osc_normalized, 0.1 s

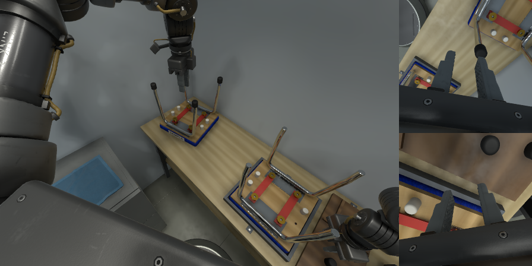R 328 -358 104, 1 -1 -100, -98 -19 0, 34. L 601 249 410, 0 -1 -100, 100 -2 0, 29. Base. Camera 123 25 752, 61 21 -76, 32 -95 0

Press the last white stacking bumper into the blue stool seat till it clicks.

[-0.136, -0.064, -0.022, 0.004, -0.010, -0.054, 0.38, 0.000, 0.000, 0.000, 0.000, 0.000, 0.000, 0.47, 0.000, 0.000, 0.000]
